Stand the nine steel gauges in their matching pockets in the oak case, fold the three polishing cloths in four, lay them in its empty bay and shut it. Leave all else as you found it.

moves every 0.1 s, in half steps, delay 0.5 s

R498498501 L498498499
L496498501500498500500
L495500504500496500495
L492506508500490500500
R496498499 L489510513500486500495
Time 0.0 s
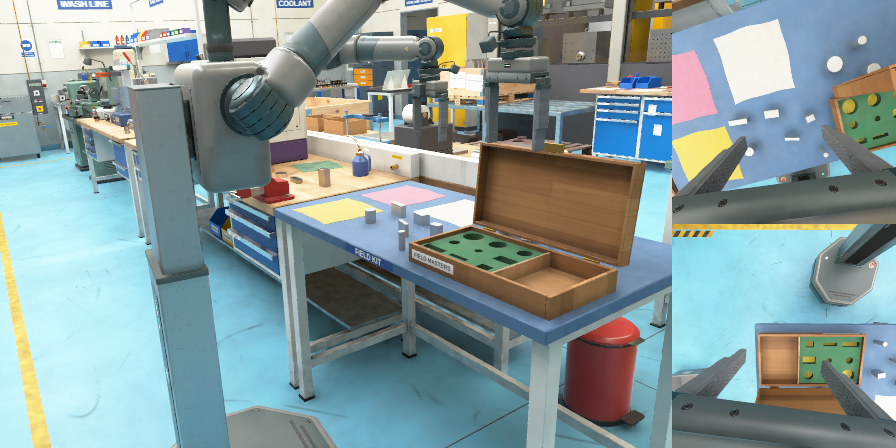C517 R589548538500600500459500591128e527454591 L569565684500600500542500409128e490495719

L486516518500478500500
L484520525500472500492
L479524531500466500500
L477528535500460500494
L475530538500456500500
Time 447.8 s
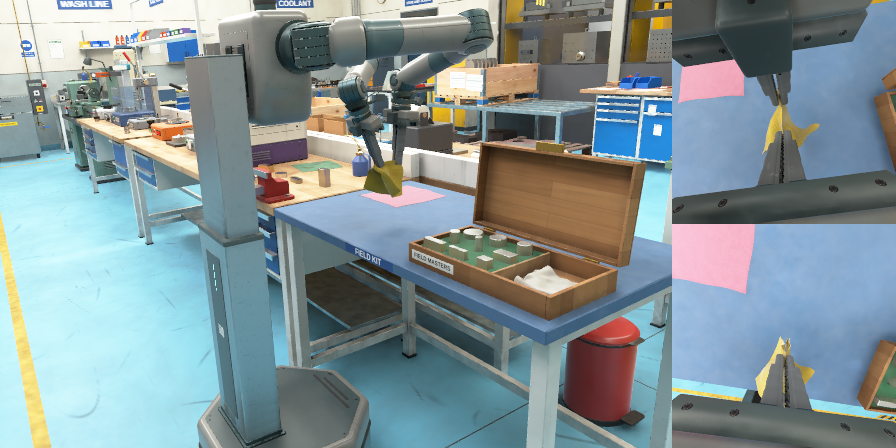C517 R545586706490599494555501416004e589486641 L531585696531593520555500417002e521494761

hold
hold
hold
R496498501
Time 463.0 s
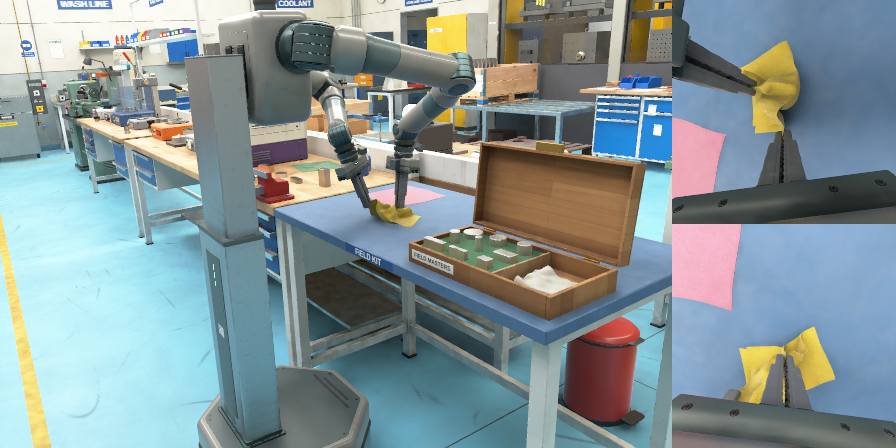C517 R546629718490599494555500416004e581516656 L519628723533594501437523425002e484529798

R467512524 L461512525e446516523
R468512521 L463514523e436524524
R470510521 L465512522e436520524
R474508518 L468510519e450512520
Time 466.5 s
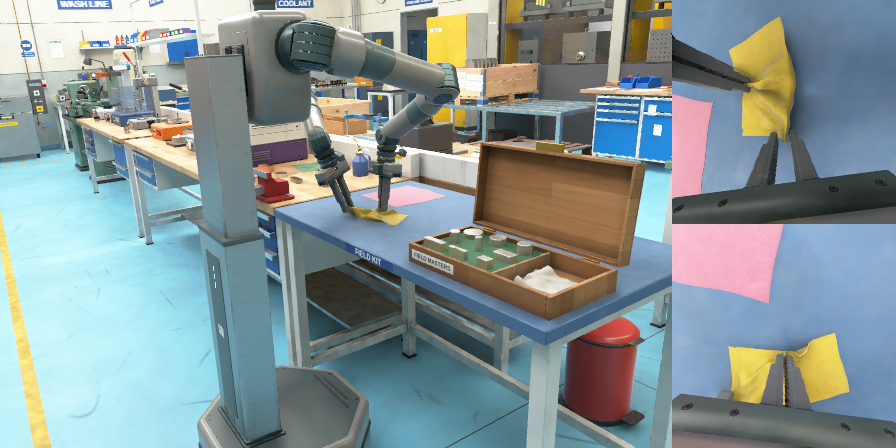C517 R533634727490599493555500416004e573522668 L503633733533594503435525428020e462537807

L489476482495466505500
L497476482497464503500
L501478481498462501500
L503478482498462501500
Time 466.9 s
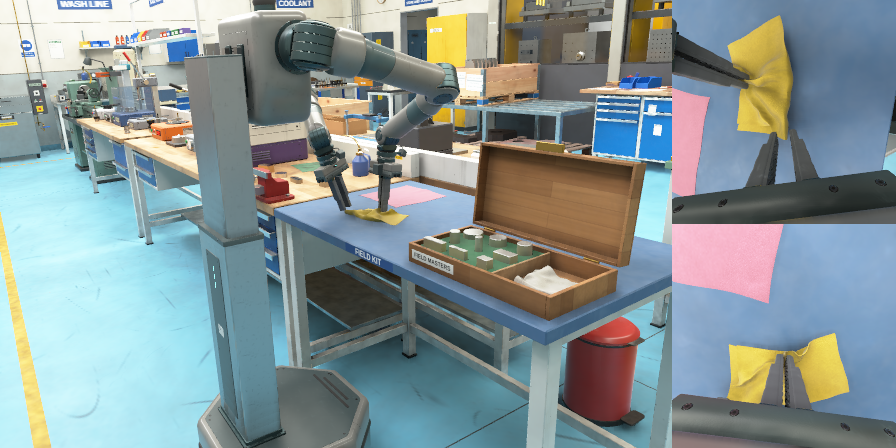C517 R533634727490599493555500416004e573522668 L500630732528596503439520423020e463536807

L505478480498462501500
L505478480498462499500
L505478480498462499500
L505478480498460499500
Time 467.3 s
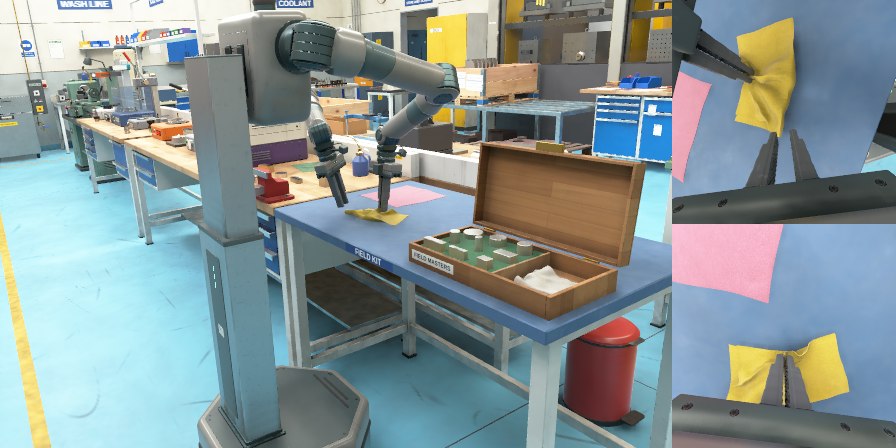C517 R533634727490599493555500416004e573522668 L499626730524597506456516412020e464539805

L505480482498460499500
L505480482499460498500
L507484479499462498504
L510488476499462496500
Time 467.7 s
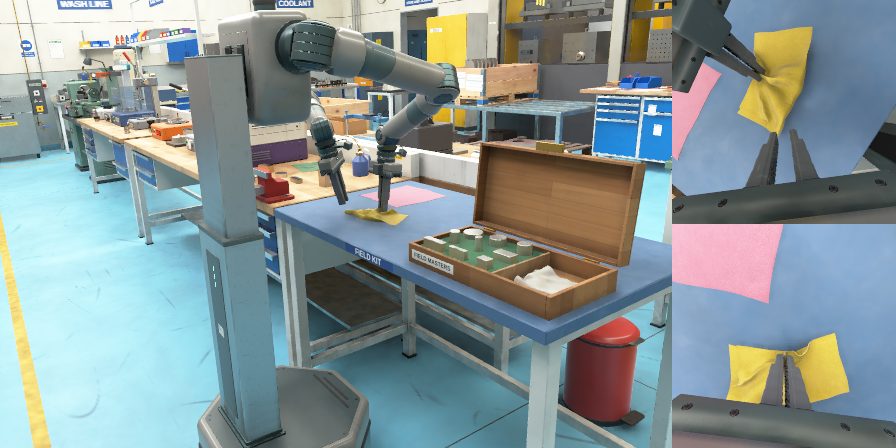C517 R533634727490599493555500416004e573522668 L499624727523597509472515405020e466543802

L516494475498462494507
L520498474498462492500
L522502473497462490504e524522466
L522504473497462490500e537510467
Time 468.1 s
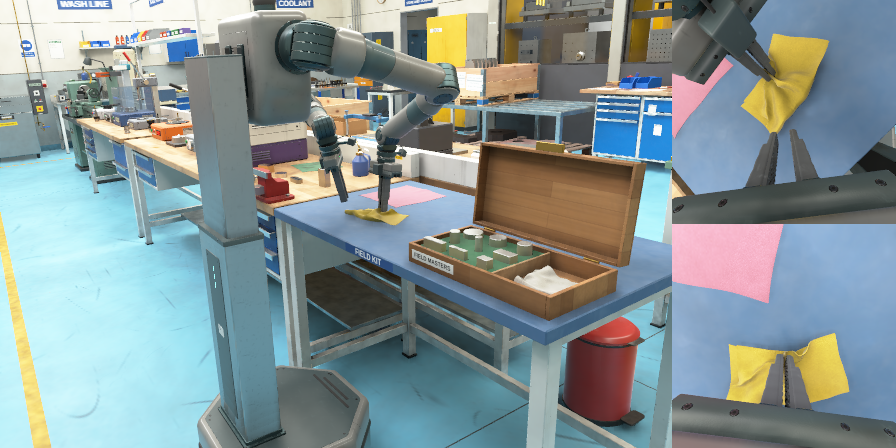C517 R533634727490599493555500416004e573522668 L500621725521597513493514401022e468547798

L522504473497462490504e547498468
L524504473497462490500e551494467
L524504473497462490504e553492467
L522504473497464490500e550492463
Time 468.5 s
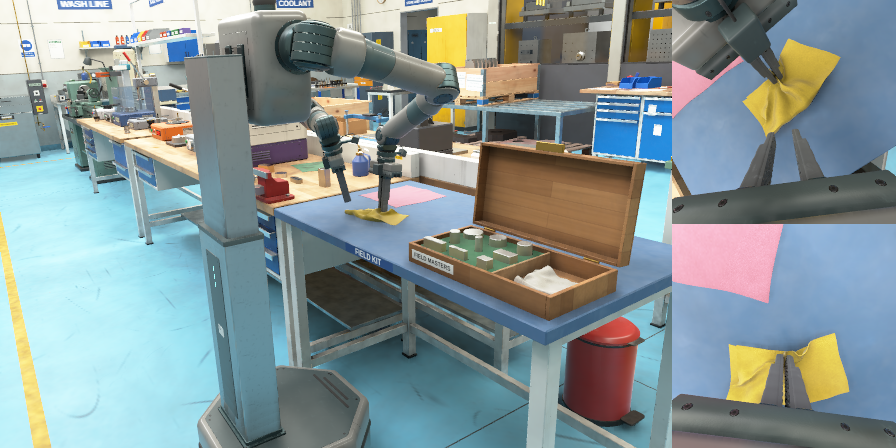C517 R533634727490599493555500416004e573522668 L503620721522596516514513402033e470553793

L522504473497464490504e553488465
L521502471497464490500e552488463
L522504473497462490504e552488461
L523504471497462490500e550488462
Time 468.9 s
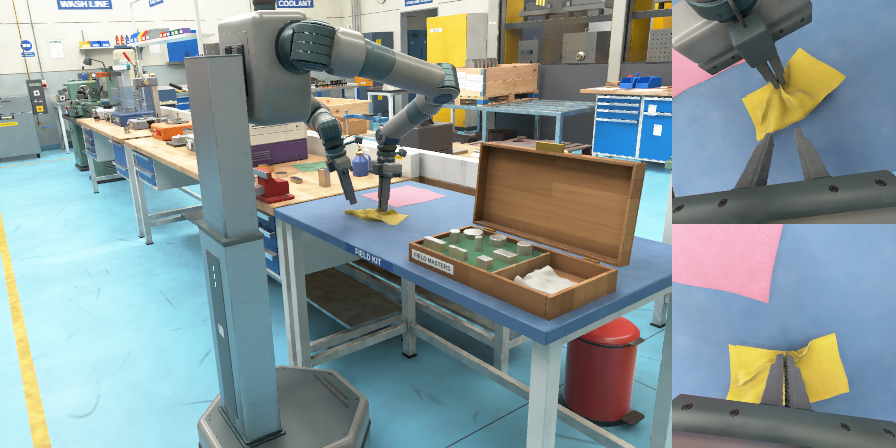C517 R533634727490599493555500416004e573522668 L507621717523595519534510407041e478553787

L522504473497462490503e548486462
L520504476498464492500e546484463
L518502476498468492500e544482465
L515502479498472492500e539482469
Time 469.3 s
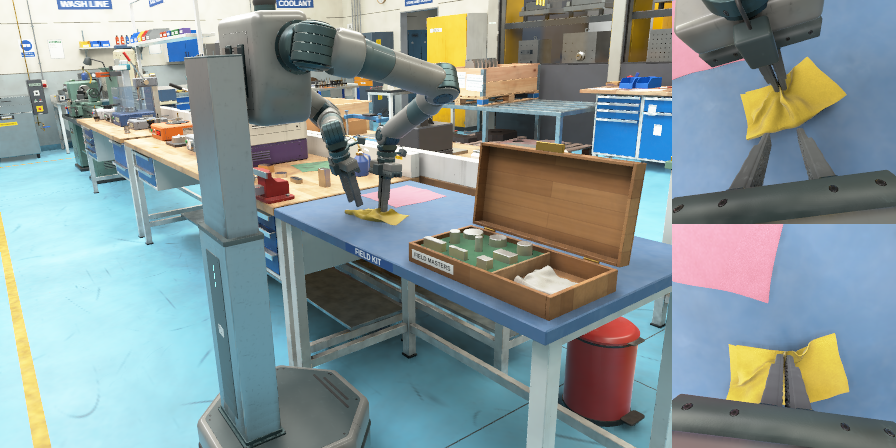C517 R533634727490599493555500416004e573522668 L510622713524594522552507415049e486551782

L512502482498478494503e532484475
L509502487498482494500e526484480
L506500490499488496500e521484486
Le514486492
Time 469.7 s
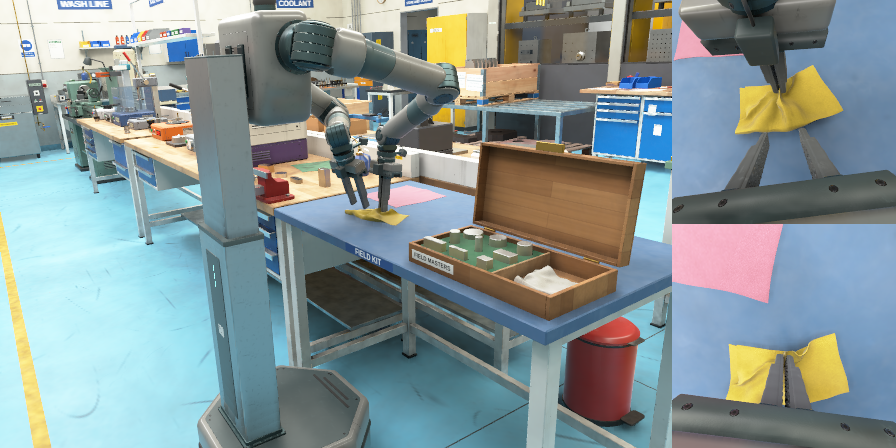C517 R533634727490599493555500416004e573522668 L514623710523594526568503427052e493549775

hold
hold
hold
hold
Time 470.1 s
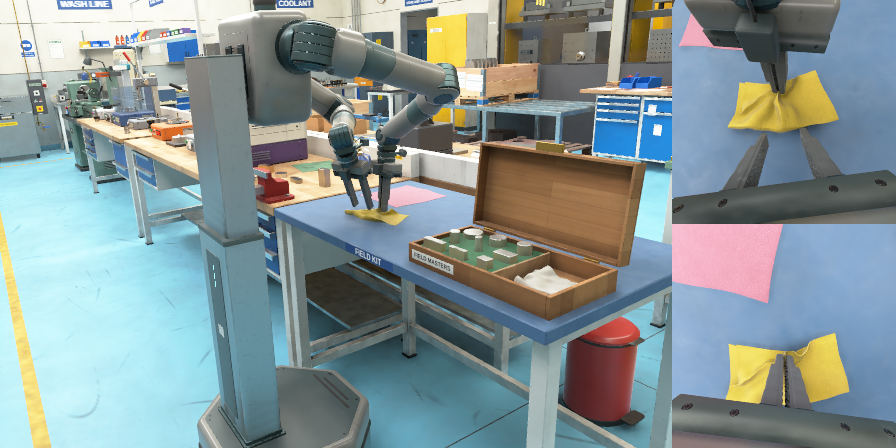C517 R533634727490599493555500416004e573522668 L516623707523593528576500435055e498547772

L500500500e505490503
R498498499500498500500 L501504504500502500500e509482504
R499500498500496500500 L505508509500504500500
R499500498500492500500 L508512514500506500500
R500502500500490500500 L510516522500508500500
R498502501500488500500 L514518527500510500500
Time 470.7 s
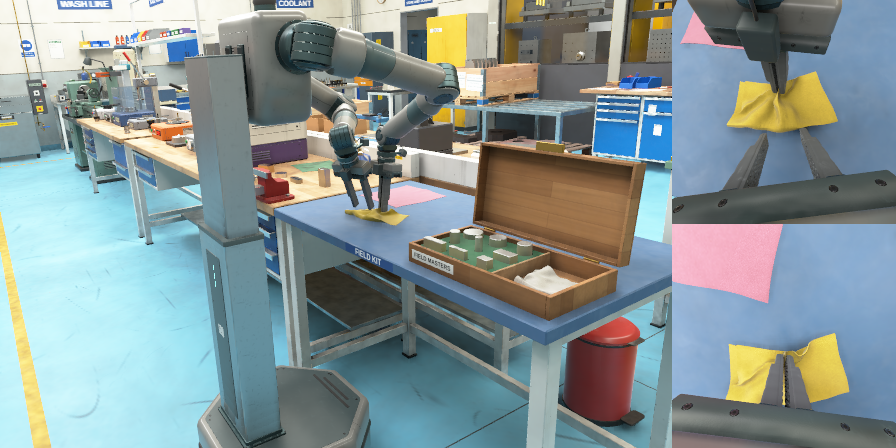C517 R533634727490599493555500416004e573522668 L516624707523593528577500436055e499546771

R498502501500486500500 L515522531500514500500
R498502499500486500500 L515526533500514500500
R498502499500486500500 L511532526500512500500
R499502498500486500500 L509534516500508500500
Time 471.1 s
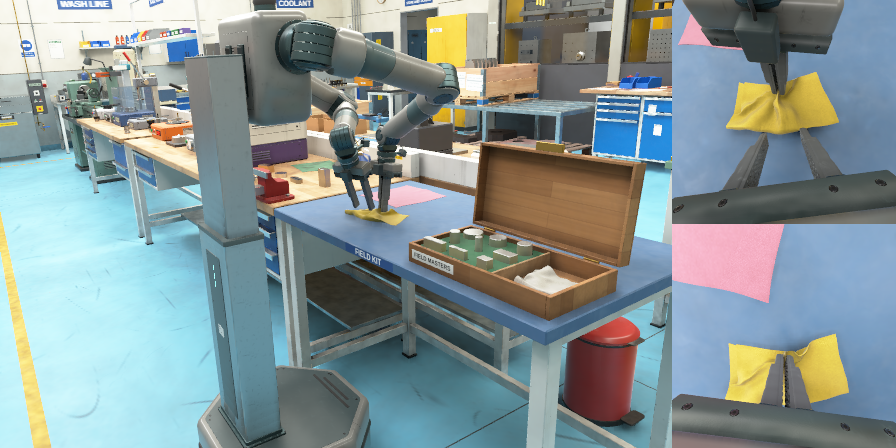C517 R533634727490599493557500418004e573522668 L517625709524593528575500434055e500544773

R499502498500488500500 L499532504
R499502498500490500500 L493526496
R499502498500492500500 L489518491
R499502498500494500500 L489510489
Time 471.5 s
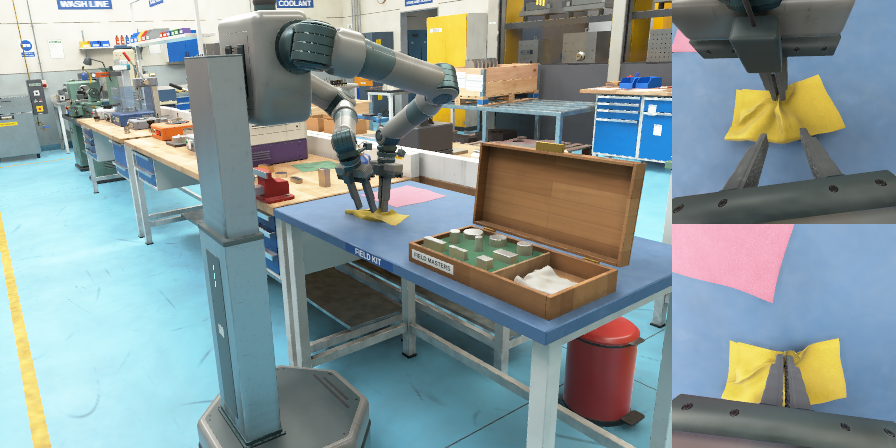C517 R533635728490599492563500422004e573522669 L520629714526593526570500429055e498542777

R499500498
hold
hold
hold
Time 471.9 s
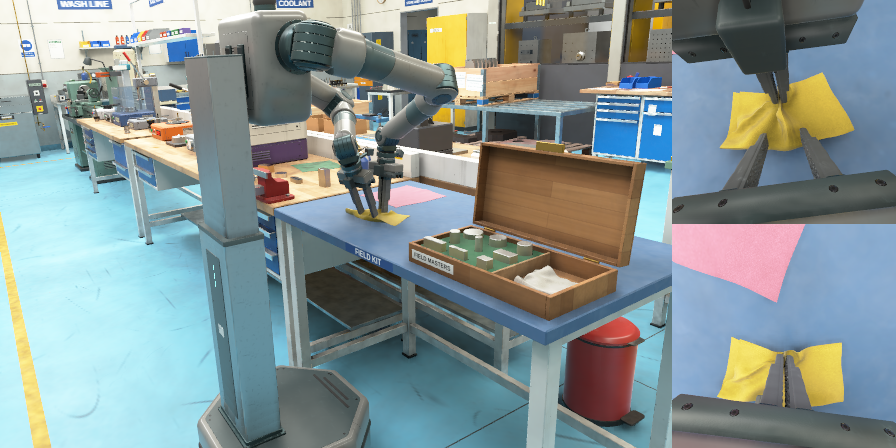C517 R534635728491599492567500426004e572522669 L520634715526593525569500428055e497543777

hold
L499500498
L500502500
L500504500
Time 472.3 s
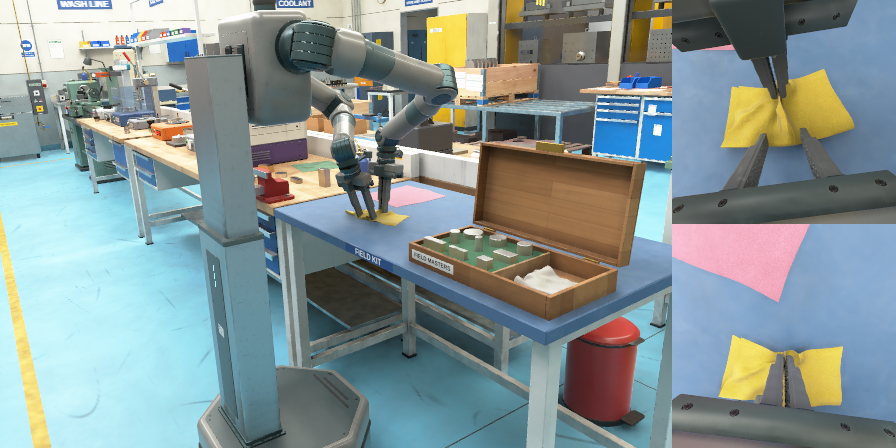C517 R534635728491599492569500427004e572522669 L519635714526593525569500428055e496544776

L500504500
L500504500
L500502500500500500490
hold
L498500501
L500502500
L500502500500500500492
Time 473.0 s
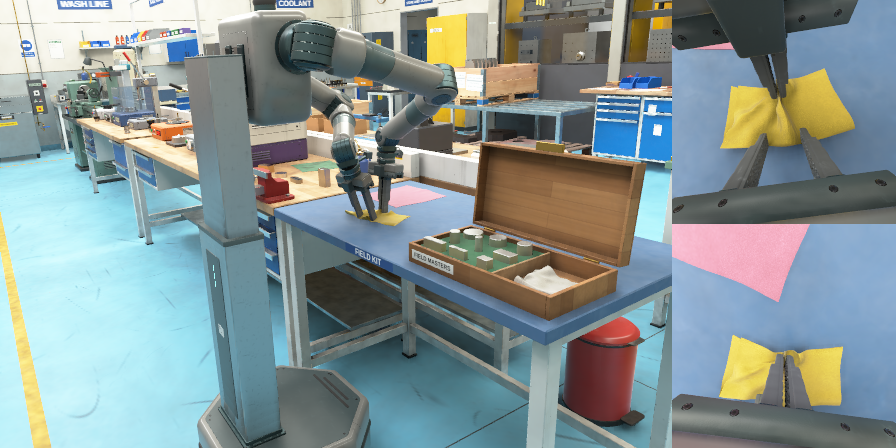C517 R534635728491599492569500427004e572522669 L519636714526593525569500428055e496545776

hold
hold
L500502500
hold
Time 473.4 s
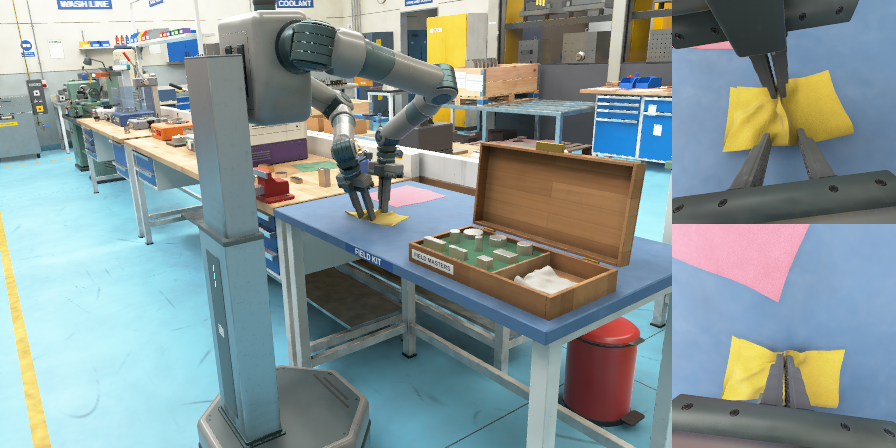C517 R534635728491599492569500427004e572522669 L519636714526593525569500428045e496545776

hold
hold
hold
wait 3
L500504500
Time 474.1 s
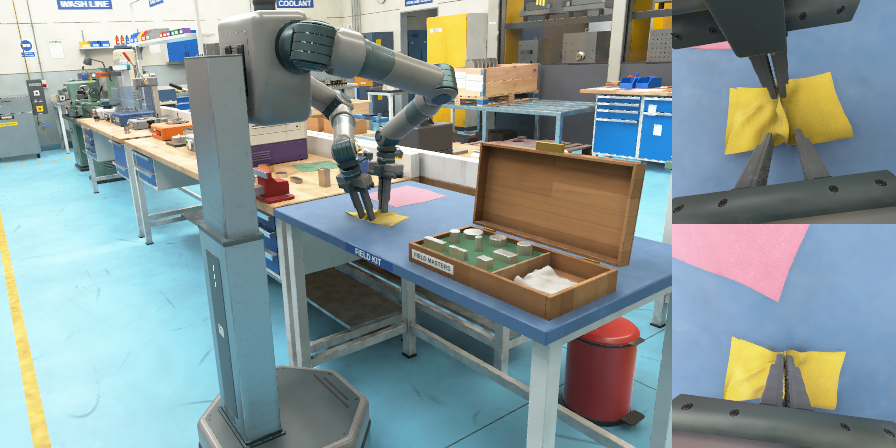C517 R534635728491599492569500427004e572522669 L519636714526593525569500428037e496545776

hold
L498502501
hold
hold
hold
hold
hold
L500504500
hold
L500502500
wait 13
L498504501
hold
hold
L498502499
R498500499
hold
L500504500
hold
L498502501
hold
hold
hold
hold
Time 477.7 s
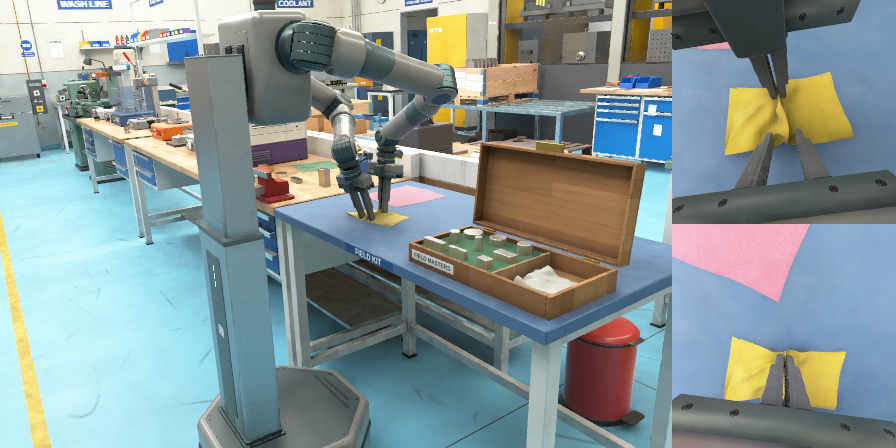C517 R533635727491599492569500427004e572523669 L519636714526593525569500428037e496545776

hold
L500504500
L500504500502500499490
hold
L498502499
hold
L498504499500500500490
hold
L498504499500500500491
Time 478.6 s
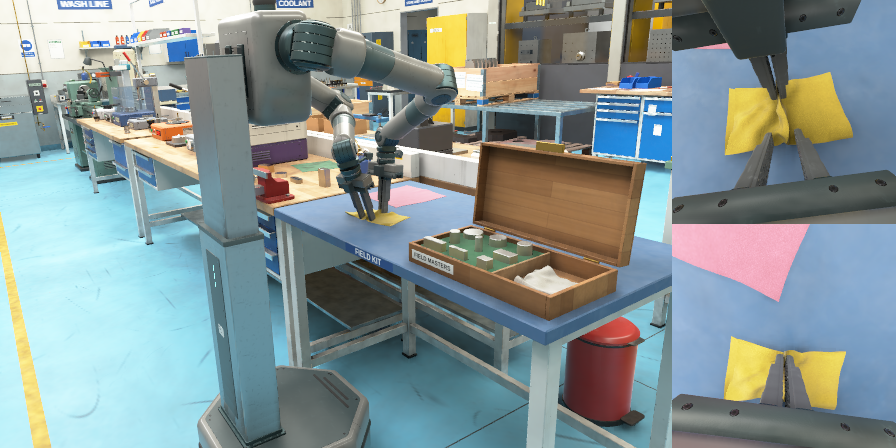C517 R533635727491599492569500427004e572523669 L519636714526593525569500428027e496545776

L498502499
L498502499500500500494
L498504499498500501494
hold
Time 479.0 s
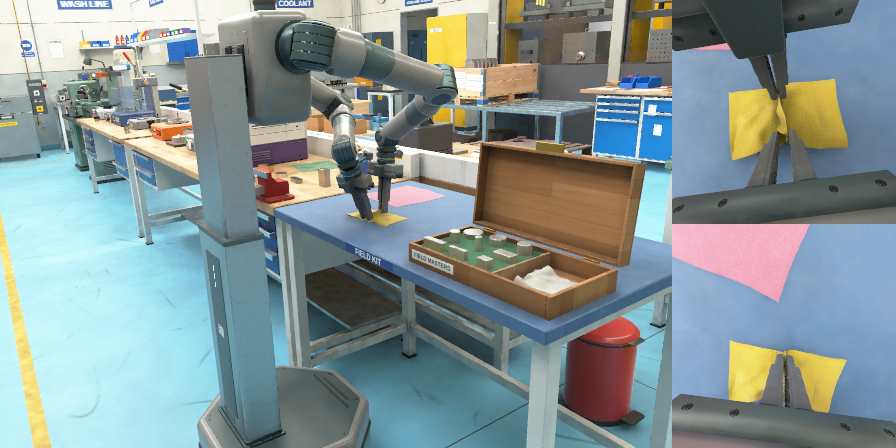C517 R534635728491599492569500427004e572523669 L519636714526593526569501428018e496545776

hold
L499502498
hold
hold
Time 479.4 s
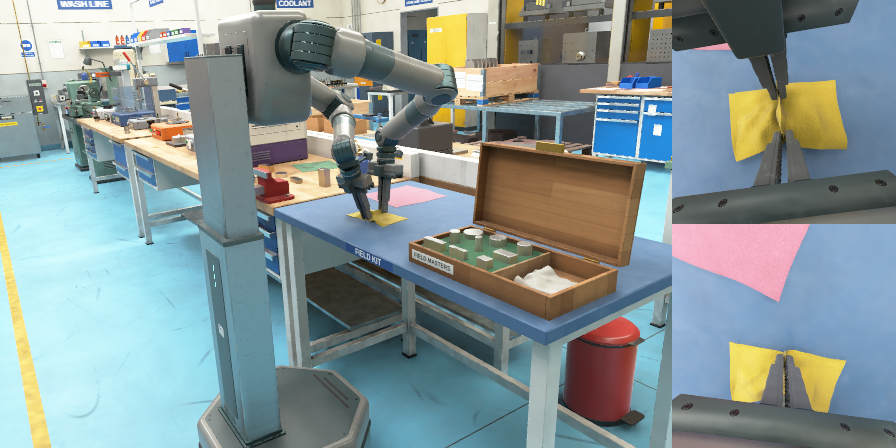C517 R533635728491599492569500427004e572523669 L519636714526593526569501428009e496545776

R499496498 L498498499
R499492498 L498494499
R499484498 L498488499
R499478498 L499478498
R498468499 L499468498
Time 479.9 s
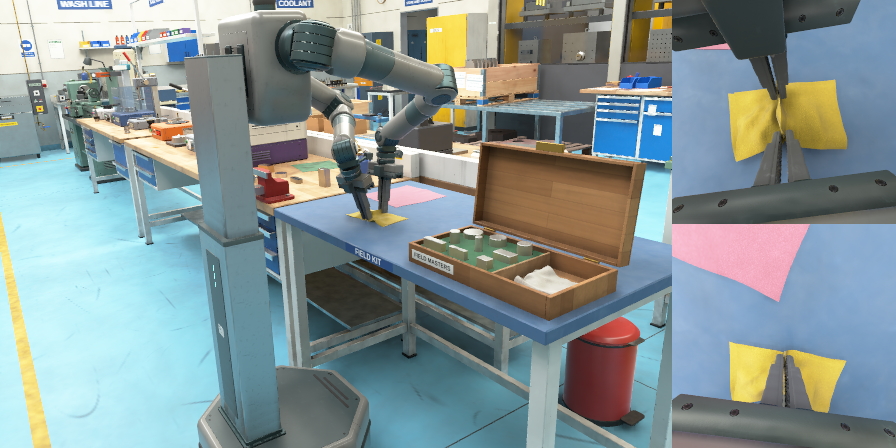C517 R533635728491599492569500427004e572523669 L519636714526593525569501428009e496545776

R498462499 L499460498
R498456499 L498456499
R498456499e509468502 L498454499
R498460499 L498458499
R499466498 L498464499
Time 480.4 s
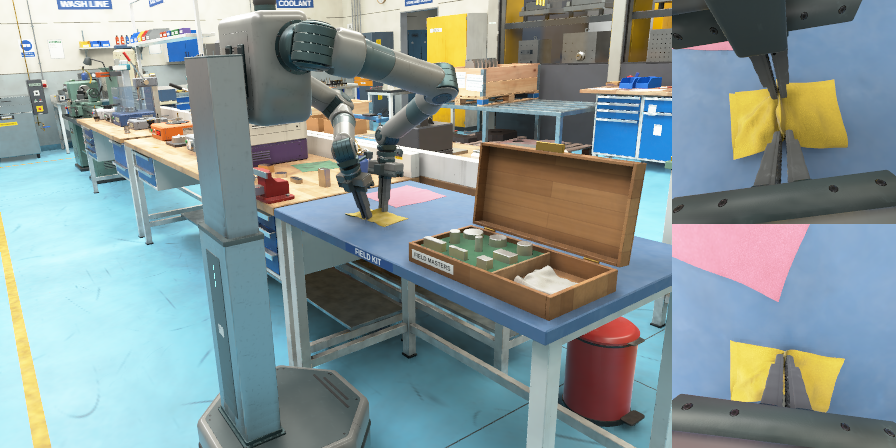C517 R534633727491599492569500427004e573521669 L519634714526593525569500428008e497543777

R498474499 L499472498
R498482499 L499480498
R499488498 L499488498
hold
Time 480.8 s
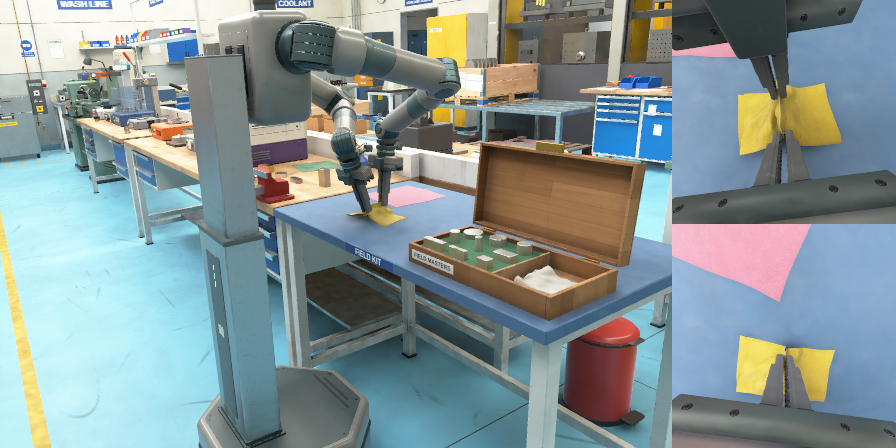C517 R534627727491599492569500427004e575516669 L519628714526593525569500428008e498540778

hold
hold
hold
R498494499 L499494498
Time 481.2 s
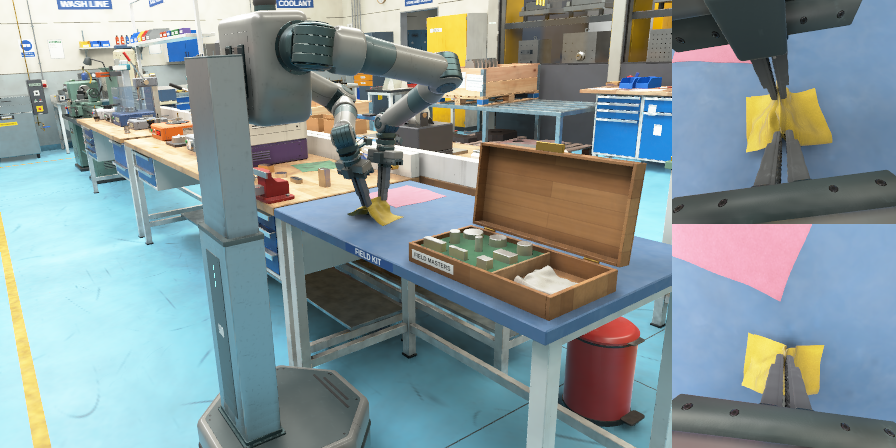C517 R533623728491599492569500427004e575514669 L519624714526593525569500428008e499538778

R499488498 L499488498
R499478498 L499478498
R499470496 L499470498
R499458496 L499458496
R501448496 L501448496
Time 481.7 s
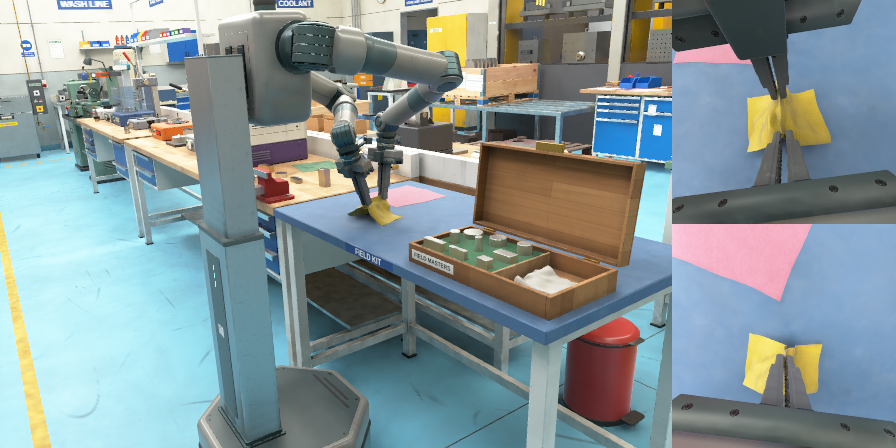C517 R534623727491599492569500427004e575513669 L519623714526593525569500428008e499538778

R502438493 L502438493502502499500
R504430491 L504432491
R508428483500502500500e516448483 L505430486502504499500
R513428480500504500500 L512428482500504500500
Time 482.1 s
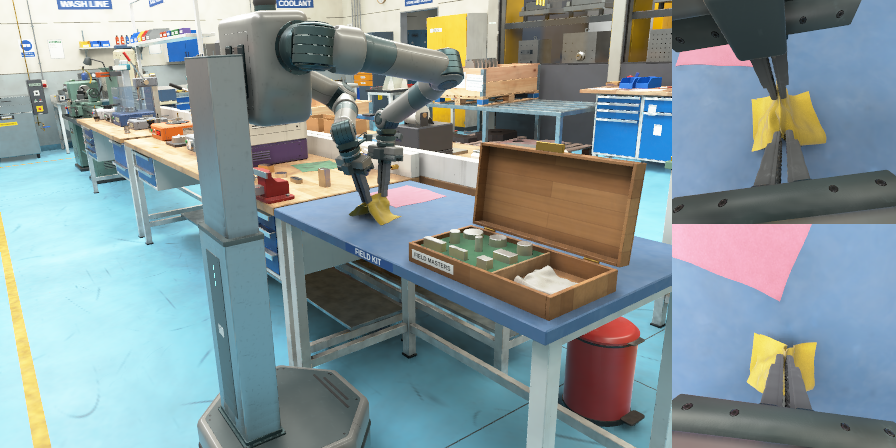C517 R534618727491599492569500427004e576511668 L519618714526593525569500427008e500536779

R517432472500508500500 L515430477500506500500
R522434467500510500500 L519434472500508500500
R527438462500510500500 L522438467500512500500e537440477
R530440457500512500500 L525440464500512500500e545422473
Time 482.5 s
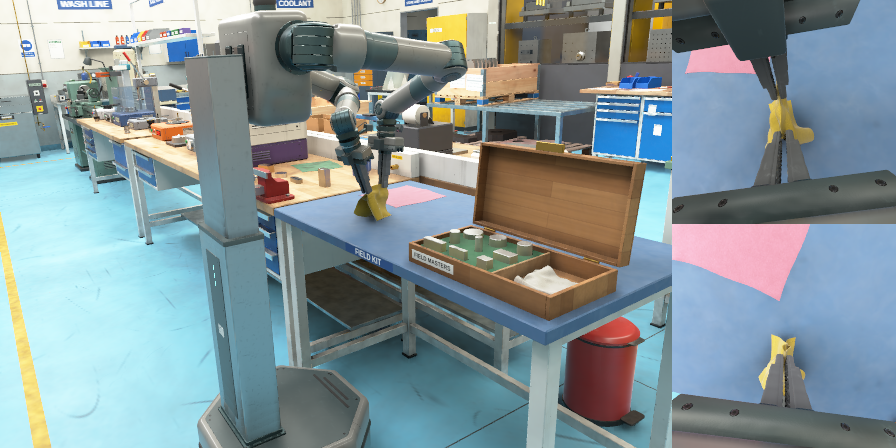C517 R535608726491599492568500427004e579504666 L520608713527593525568500427008e503531778

R532442456498512501500 L527442462500514500500e542424472
R532444456498514501500 L527444462500512500500e536432473
R530446459498512501500 L525448464500512500500e527446478
R528450459500512500500 L523450469500512500500e520456482
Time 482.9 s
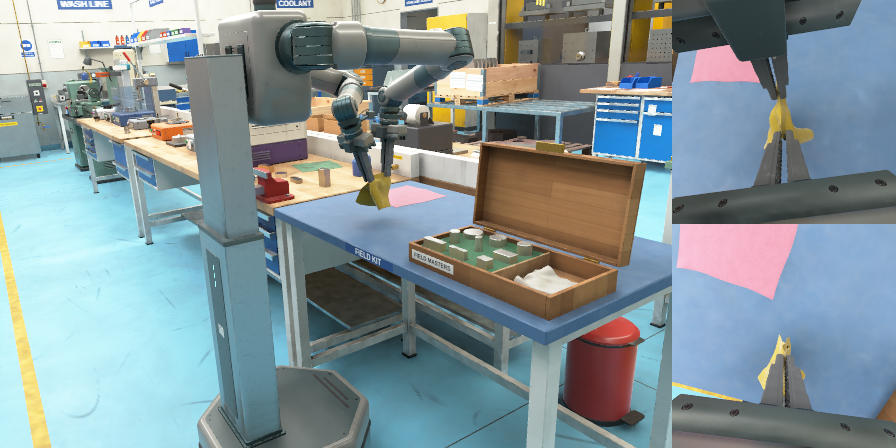C517 R538599722491599493565500424004e582496660 L523599709528593524565500424008e507524776

R523458465500510500500 L517458472500510500500
R519464472500508500500 L516464477500508500500
R513474478 L510474483500506500500
R508480485499504498500 L509480487
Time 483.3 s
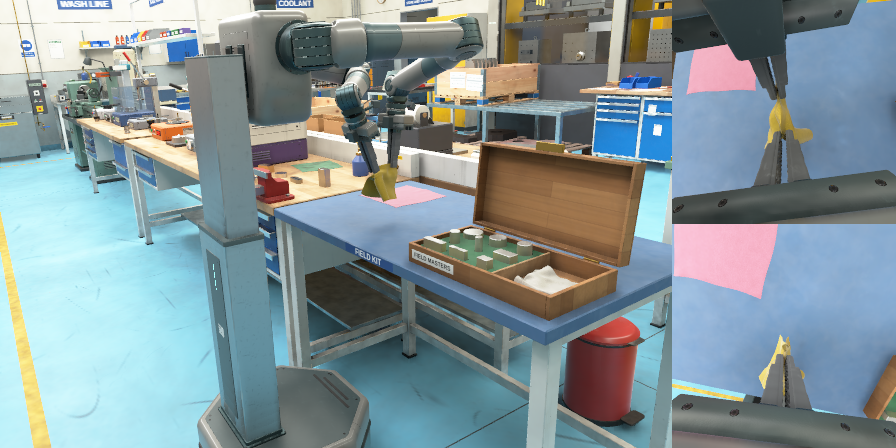C517 R543591715490599493560500420004e586490651 L527591704529593522560500420008e514513771

hold
hold
hold
hold
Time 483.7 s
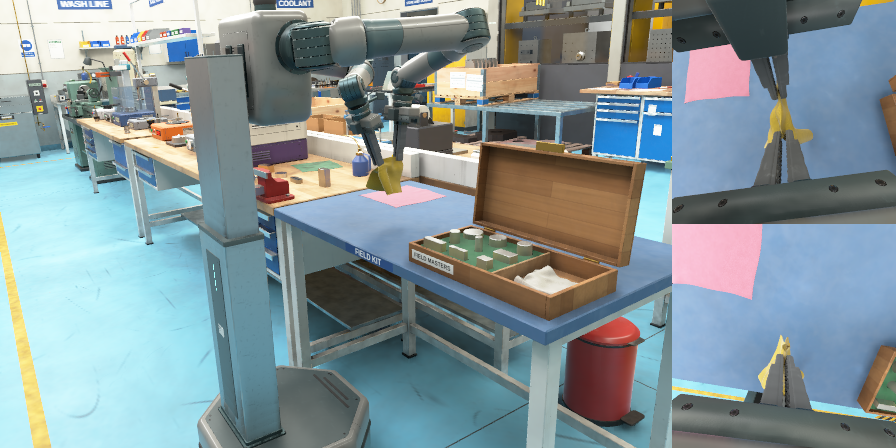C517 R547584710490599494556501417004e588486644 L530585699530593521555500417008e516508768

R498498501
hold
R497498503 L494498502
hold
hold
